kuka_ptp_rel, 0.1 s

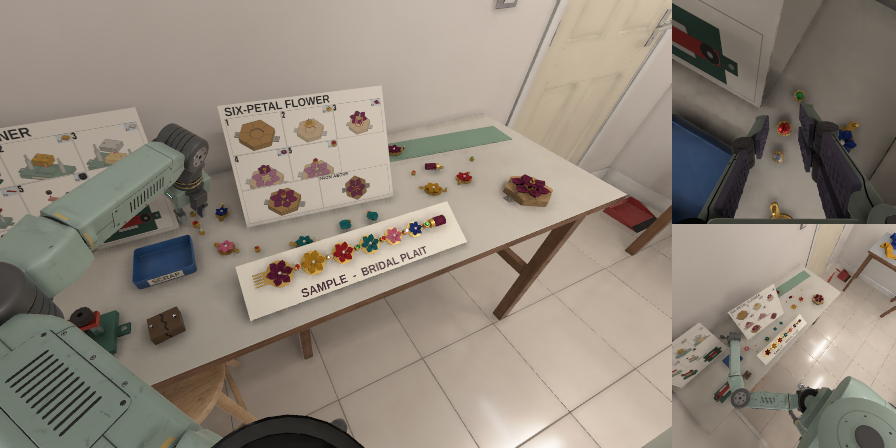R joints -46 95 93 85 108 78 -72, 896 88 49, 37 21 -90, 50 -86 1, 32. Torso joints 615. Base. Camera 231 -32 567, 66 -28 -70, -39 -92 0

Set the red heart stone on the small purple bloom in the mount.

PTP_REL {A1 0.01, A2 -0.39, A3 0.38, A4 0.09, A5 0.42, A6 -0.35, A7 -0.26}
GRIP(30.3)
